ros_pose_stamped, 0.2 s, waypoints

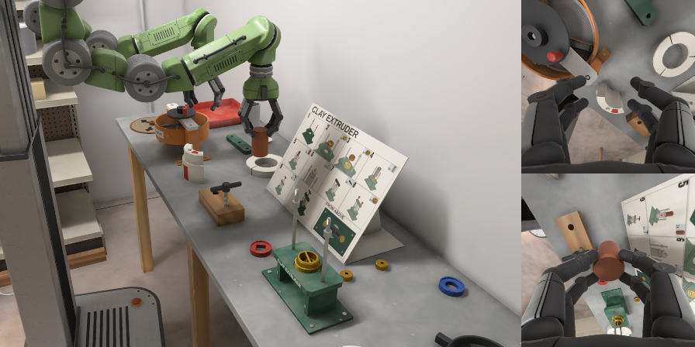R 527 -154 245, 0 0 -100, 100 -8 0, 25, tips 19 -20 147, 18 22 146, -18 23 146, -18 -22 146. L 427 172 215, -1 0 -100, 83 -55 0, 60, tips 19 38 147, 18 -38 147, -18 -37 147, -18 38 147. Base. Camera 196 -1350 756, 24 85 -46, 97 -26 2
right_pose: {position: {x: 0.5272, y: -0.1540, z: 0.2455}, orientation: {x: 0.734, y: 0.680, z: -0.001, w: 0.002}}
right_gripper: {position: 0.0254}
right_thumb: {thumb_x: 0.0190, thumb_y: -0.0197, thumb_z: 0.1466}
right_index: {index_x: 0.0184, index_y: 0.0217, index_z: 0.1461}
right_middle: {middle_x: -0.0184, middle_y: 0.0227, middle_z: 0.1462}
right_ring: {ring_x: -0.0184, ring_y: -0.0217, ring_z: 0.1464}
left_pose: {position: {x: 0.4274, y: 0.1722, z: 0.2146}, orientation: {x: 0.881, y: 0.474, z: -0.003, w: 0.000}}
left_gripper: {position: 0.0595}
left_thumb: {thumb_x: 0.0186, thumb_y: 0.0376, thumb_z: 0.1465}
left_index: {index_x: 0.0184, index_y: -0.0380, index_z: 0.1467}
left_middle: {middle_x: -0.0184, middle_y: -0.0375, middle_z: 0.1467}
left_ring: {ring_x: -0.0184, ring_y: 0.0380, ring_z: 0.1465}
base: {forward: 0.0000, left: 0.0000, turn_left: 0.000}

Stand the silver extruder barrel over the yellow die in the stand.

right_pose: {position: {x: 0.5276, y: -0.1563, z: 0.2454}, orientation: {x: 0.734, y: 0.679, z: 0.000, w: 0.000}}
right_gripper: {position: 0.0103}
right_thumb: {thumb_x: 0.0186, thumb_y: -0.0115, thumb_z: 0.1441}
right_index: {index_x: 0.0184, index_y: 0.0087, index_z: 0.1419}
right_middle: {middle_x: -0.0184, middle_y: 0.0080, middle_z: 0.1414}
right_ring: {ring_x: -0.0184, ring_y: -0.0079, ring_z: 0.1420}
left_pose: {position: {x: 0.4278, y: 0.1700, z: 0.2149}, orientation: {x: 0.881, y: 0.473, z: -0.002, w: -0.001}}
left_gripper: {position: 0.0596}
left_thumb: {thumb_x: 0.0186, thumb_y: 0.0372, thumb_z: 0.1465}
left_index: {index_x: 0.0184, index_y: -0.0383, index_z: 0.1468}
left_middle: {middle_x: -0.0184, middle_y: -0.0373, middle_z: 0.1467}
left_ring: {ring_x: -0.0184, ring_y: 0.0384, ring_z: 0.1465}
base: {forward: 0.0193, left: 0.0474, turn_left: -0.017}
